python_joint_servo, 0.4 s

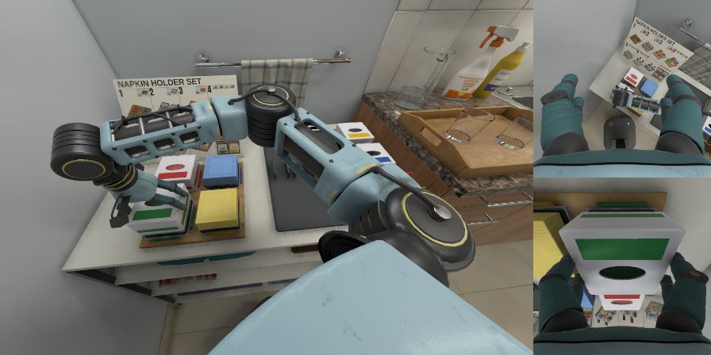R joints 96 12 -92 86 84 -93 19, 495 -8 107, 19 -13 -97, 57 82 0, 112, tips 19 -65 130, 19 67 130, -19 65 131, -19 -64 131. L joints 164 -6 -122 31 -41 101 -56, 445 31 610, 64 -7 -77, -4 -100 6, 112, tips 19 66 131, 19 -66 131, -19 -66 131, -19 66 131. Torso joints 605. Base. Head -41 49. Camera 112 -52 503, 49 -44 -75, -66 -75 0
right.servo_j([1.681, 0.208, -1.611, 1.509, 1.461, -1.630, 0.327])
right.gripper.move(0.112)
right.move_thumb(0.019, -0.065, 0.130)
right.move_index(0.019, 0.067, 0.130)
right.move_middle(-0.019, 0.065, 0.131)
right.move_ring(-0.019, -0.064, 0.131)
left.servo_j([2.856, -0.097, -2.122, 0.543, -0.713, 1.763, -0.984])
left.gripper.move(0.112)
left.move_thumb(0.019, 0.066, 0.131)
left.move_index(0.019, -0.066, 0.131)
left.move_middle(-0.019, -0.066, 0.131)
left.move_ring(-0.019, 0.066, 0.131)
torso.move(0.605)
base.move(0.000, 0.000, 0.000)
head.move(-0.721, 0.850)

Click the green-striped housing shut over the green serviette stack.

right.servo_j([1.660, 0.208, -1.624, 1.510, 1.441, -1.611, 0.331])
right.gripper.move(0.101)
right.move_thumb(0.019, -0.041, 0.135)
right.move_index(0.019, 0.029, 0.135)
right.move_middle(-0.019, 0.025, 0.135)
right.move_ring(-0.019, -0.025, 0.135)
left.servo_j([2.856, -0.097, -2.122, 0.544, -0.713, 1.762, -0.984])
